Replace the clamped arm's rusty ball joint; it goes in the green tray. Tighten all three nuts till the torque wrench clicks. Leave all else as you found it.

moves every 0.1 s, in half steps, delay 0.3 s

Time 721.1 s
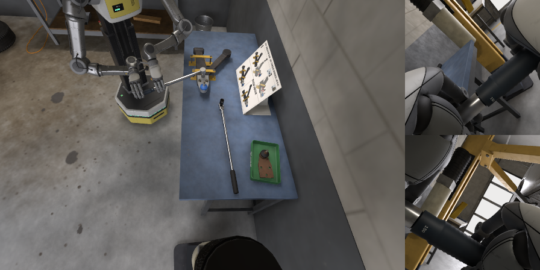C560 R419742459524572435508431428008t517540634i527565636m508564636r489562631e316728510 L446741475520597484470521593011t517460634i525429637m506439635r489437631e479701583

Ri494471487m498476484 Lr500502500
R484492534 L487490526493504499500r500501500
Rm500479485 Li492535486
Rt500503499i497475488
R481492540493502499500t501503500 L487490526489506498500
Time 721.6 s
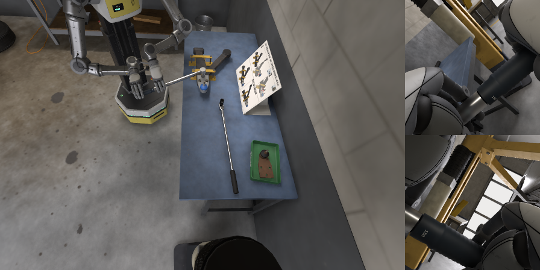C560 R420742457525573436508433427006t516538635i524561635m506560635r489562631e317727509 L447741475520597487468519593010t517460634i528430637m506439635r489438631e478700581

R479490546491504497500i497475489m500480486 L487490529487508496500
R479490546m500480486 Li492533487
Rt501503499m500480486
R480492539494502500500t501504499 L487490526491504497500
Rm500480486
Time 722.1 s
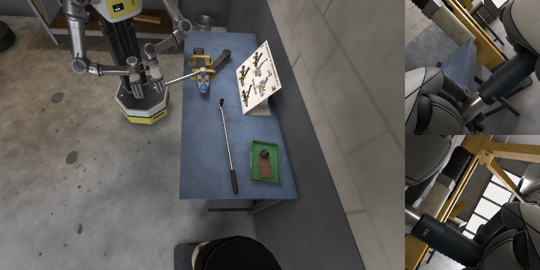C560 R420742458525571435507431428006t517539635i523562635m505560635r489562631e317728510 L447741475521597485470521593009t517460634i528432636m506439635r489439631e479701582

Li493531488
B500501499
Ri497473488 B498509492
Rm498480486 B496521483
Rm498480486 B494528478
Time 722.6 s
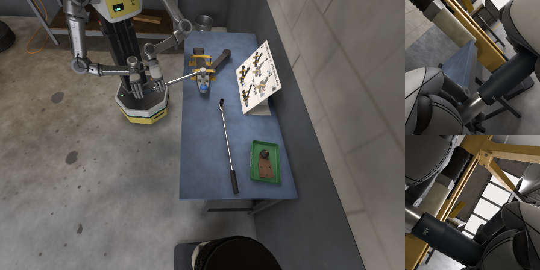C560 R420742458524572435507431428006t517540635i524563636m507561635r489562631e317728510 L446742475521597484470522593009t517460634i526431637m506439635r489439631e478701582

R482486546 L491486533 B495523481
B497511492
hold
hold
Ri494471487
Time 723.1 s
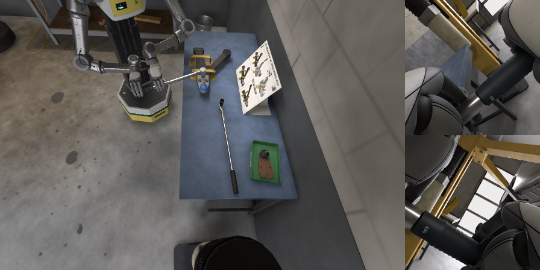C560 R417742464520572433503431427007t517541634i526564636m508563636r489562631e317728521 L445741479519597483476522595010t517460634i524430637m506439635r489439631e483701583

Li497532488
hold
hold
Rt500502499
Rm497479485 Li495532487
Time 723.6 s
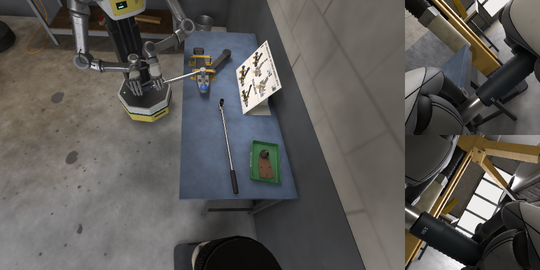C560 R417742464520571433503431427006t517540635i527563636m508561635r489562631e317728521 L445741478520596483475522594009t517460634i524432637m506439635r489439631e483701584

hold
R497490509499500499500 L498490511499500499500
R507492498m499480486 L496492499
R515494492497500500500 L495492490
R520498491497494503500t501506499m500484488 L495492487493500502500
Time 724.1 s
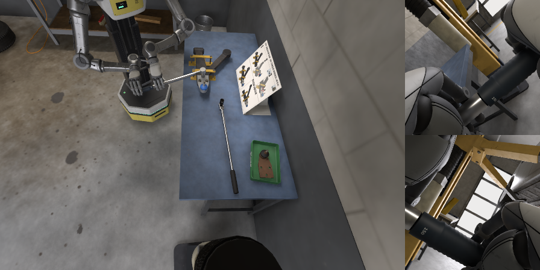C560 R417742463521572433503431427006t517539634i526562635m507561635r489562631e318728520 L445741478520596483475522594008t517460634i529434636m506439635r489439631e482700583

R525498485500484503500t501508498i496482491e506482467 L495492482494496503500
R525500485503474503500i497484493m502487491e490472458 L494490480496492504500
R525500485506468503500t502511497i497487494m502490493 L492490482496490504500i494519491
R515498490507470504500t502513497i499491496 L491490489496488504500i496514493
R507494498507472504500t502513497i500494497m500499499 L490490499499488504500i497510495
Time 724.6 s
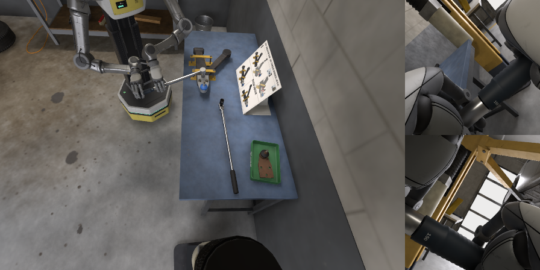C560 R422742456525573436508433426002t516534635i523551632m504552629r489562631e319724514 L447742472520597487469519593002t517460634i526446633m506439635r489439631e478699577

R501494501506476503500t502513497i498497498m500502500 L490490505499490504500i498508496
R500496503506478503500t503514497i499498499m500505503 L492492503499492501500i499506498
R499496501t503514497i499500500m500511508 L492494503497496500500i497503499
R499496501501494501500i500501501m501511508 Li498502499
Rt502513497i501501501m501510507 Li498501499
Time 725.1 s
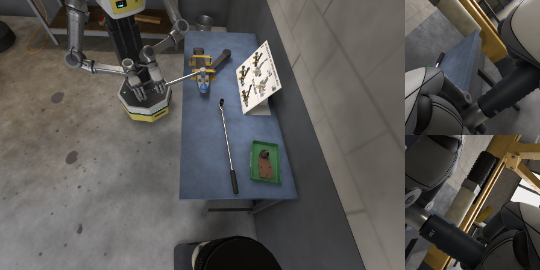C560 R425743454537577448528438427000t516537635i522551632m505547625r489562631e311717507 L447741470516598489457517589001t516462635i525450632m506439635r489439631e473699575

R499494501i501501500 Li499500500
Rt501508498i502501500r500499500 L496496504500500500500t500498500i500499501r500501500
R497494503t500501500i502502501m500497501r500495500 L507496513506500503500t501495500i502495502m500504501r500504500
R496494507500502500500t500499500i501503501m500495500 L526496522513502507500t501495500i502496501m500504500r500505500e524486506
R496494510t500499500m500495500r500495500 L555494535514502508500t501495500i501497501m500505500r500505500e544484520
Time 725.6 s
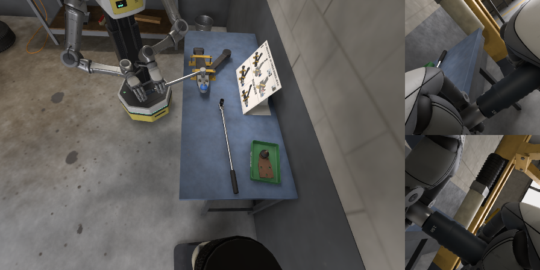C560 R425743454538578450531439427001t517542634i523557634m506560635r489562631e310717507 L447741469516598489456517588002t517461634i523445634m506439635r489439631e473700574

R496494513500502500500t501512496i499495498m500498498r500496500 L579492544513500507500t500498499i500502499m500500499r500505500e558486535
Rt503527490i498487495m500497497 L592490551507500504500t501489496i499508498m500502499r500503500e564490549
Rt505538482i497481492m500494495r500494497 L601490554t502478489i498515494m500505497e567492560
Rt505535483i497481491r500492496 L603490553494500497500t504469484i497519492m499508496e567496572
Rt504532485i497480491 L605488552486502492500t503472485i496518491e563500582
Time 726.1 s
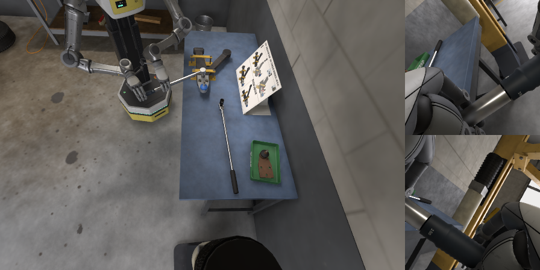C560 R424743455537578450530439427003t517539635i525561635m506555634r489557632e310717508 L459740477511599499456506590000t518455634i525440635m506443635r489445631e484697581

Rt503530486r500493497 L603482551478502491500t502474486i494518491m499507496r500501500e556502589
Rt503529486 L605474552474502487500t501480489m500504498e552502593
Rt503530486i491482493m499497499 L595470548477502489500t502480490i492517492e545496584
Rt504530486i491482492 L582472541484502493500t502480490i497523489e539488567
Rt504529486i493480491 L565474533t502480489i497524488r500506497
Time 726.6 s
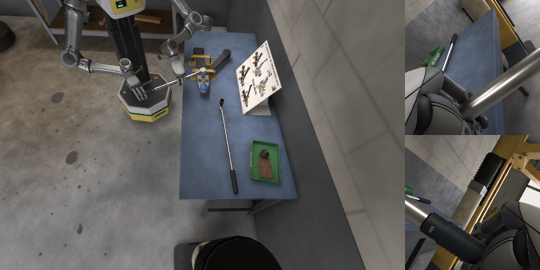C560 R424742455537578450529439426000t518544633i530559634m507553632r489556631e310717508 L484738489516598489458517589000t519446630i526442635m505449631r489447631e500697603

Rt503529487 L552474527t501480490i494523489
Rt503528487i499480492 L530478517t501480490
Rt503528487i504482493 L516484509t501481490r500501500
Rt502528487 Lt501481490r500499501
R499496504t502528487i500480491 Lt501481490r500498501
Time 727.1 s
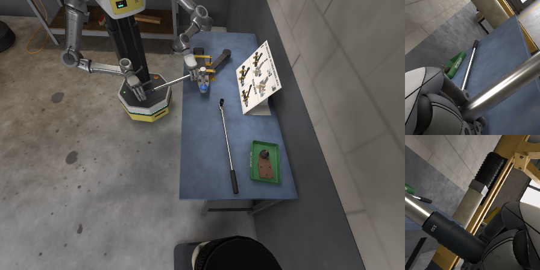C560 R424743455537578450531439427000t518545632i518559634m505552632r488556631e309717507 L501734497521596480460527588000t519447631i526441635m506450631r489452629e507695615

Rt502527488i495481492m500497498 Lt501481490r500498501
R500492506t502527488 L504484501t501481490
R500486508t502528487m500497498 L504478501t501480490
R497480506t502527488i495479491e500488489 L501472501t501481490
R497474503t502526488 L501466501t501481490
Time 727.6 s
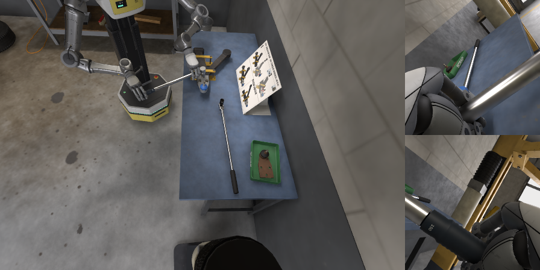C560 R424743455537578450529439426000t518545632i528560634m506552632r488554630e310717507 L502734497521596480460527588000t519447631i526442635m506450631r489450630e507695615

R497466497t501526488 L503456497t501481490
R497462494t501526488m500498499 L501454493499500501500t501481491i494523488
R504466484499502499500t501526488 L509460481497500500500t501482491
R512476473497504500500t501526488r500497499 L519474471496502502500t501482491
R517484470t500526488e531492479 L524486465t501481491
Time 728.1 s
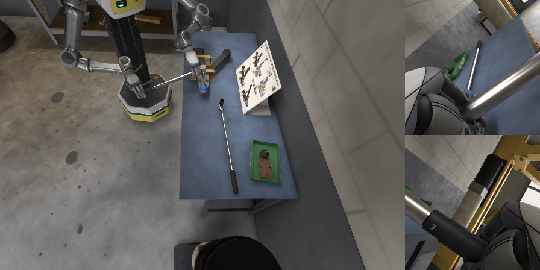C560 R424737455537578450531439427000t518546632i520559634m506552631r488553630e309715505 L502729497521596480460527587000t519447631i526442635m506450631r489450630e508692614

R519490471499504501500t500526488 L526488467496502502500t501482491
R513496477t500526488 L519492474496502502500t501482491
R507500484497502500500t499526488 L514496483t501482491e498492484
R501500493t499526488i501479491 L505494491t501482491e500492489
Rt499526488 Lt501482491
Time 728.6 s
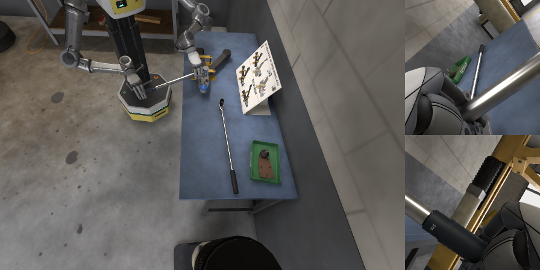C560 R428734448536578448530438428000t518546632i520559634m506552631r488553630e315713501 L507727489520596478460528587000t519447631i526442635m506450631r489450630e508691609

Rt499526489 Lt501482491
Rt498526489i496483493 Lt501482491i494523488
Rt498526489 L499488501t501482492
R501500490500494500500t498526488i495482492 L496494502499496501500t501482492
R505506474500490500500t498526488i498480491 L492498500500492500500t501482492
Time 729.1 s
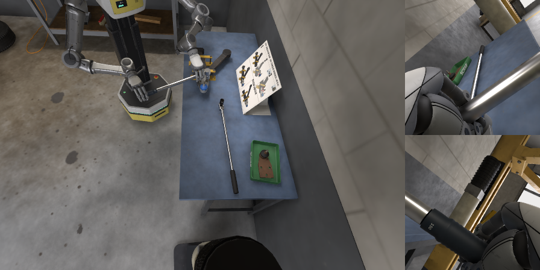C560 R429734446535577447529437427000t518545632i527559634m506552632r488552630e316714501 L508728487520595477461529587000t519447631i526442635m506450631r489450630e507690608

R506510464500488500500t498526488i500479491r501495498 L489504498500488500500t501482491
R506512464500488500500t498526488i503479491 L489504498500488500500t501482491i494524487
R502510477497492497500t497526488 L490506502499492499500t501482491
R500506494494496495500t497526488i501480491 L492498506496498496500t501482491
R499504504t497525488 L497498509t501482491
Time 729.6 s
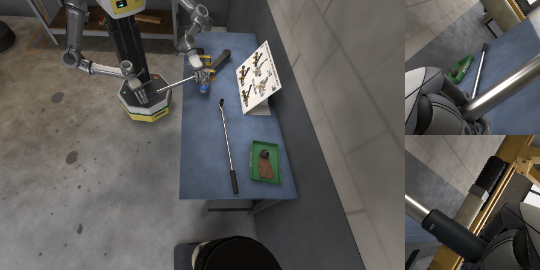C560 R431737441538578450534438429000t518545632i520559634m506552631r488554630e315711499 L507730486521595478455529584000t519448631i526442635m506450631r489450630e505693606

R503502506t496525488 L503496506497500500500t501482491
R506502503t496525488i499481491e513500495 L506498503t501482491
R506502500t496525489i499481492e511498494 L506496500t501482492
R504500501497498500500t496525489i499482492e510500495 L504496501t501483492
R503500503t496525489e510500498 L504494501t501483492i494524487
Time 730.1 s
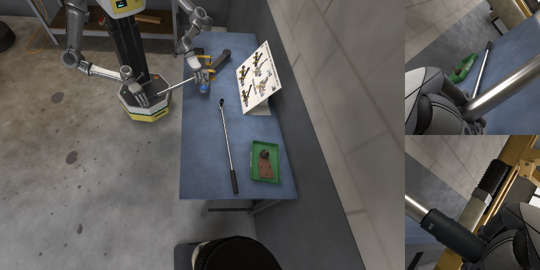C560 R432739439542575449534435431000t518546632i522558634m506552631r489553631e316713500 L507732487523594476454532583000t519448631i526442635m506450631r489450630e503695607

R503498503t495525489i502480491 L504494504t501482492
R501496501t495526488i502479490 L504494504t501483492
R503498500501500501500t495526488 L503496503501500501500t501483492
R503498500503500503500t494525489i500482492 L504498501503500503500t501483492
R501500501504500504500t494525489i498484493 L501500501504500504500t501483492
